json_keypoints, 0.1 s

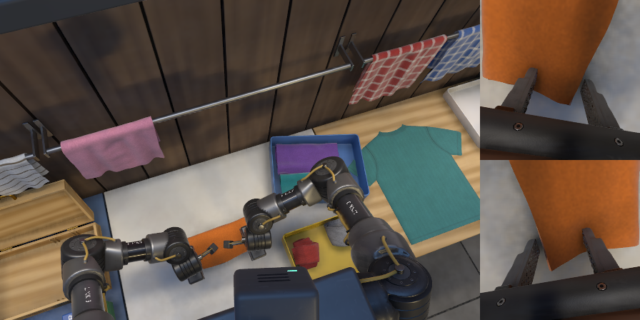R 337 -87 20, 13 5 -99, 99 7 13, 56. L 328 112 21, 14 -4 -99, -99 -8 -13, 57. Camera 109 27 1284, 39 -13 -91, -31 -95 0
{"right": {"points": [321.6, -93.3, 138.6, 299.1, -89.6, 14.8, 374.6, -84.1, 24.8]}, "left": {"points": [311.8, 116.8, 139.4, 289.9, 109.6, 15.5, 366.1, 115.4, 25.7]}}

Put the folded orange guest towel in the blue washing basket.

{"right": {"points": [322.8, -93.1, 138.5, 303.3, -89.4, 14.9, 373.7, -84.3, 24.4]}, "left": {"points": [313.1, 117.5, 139.2, 293.3, 110.3, 15.5, 366.3, 115.9, 25.5]}}
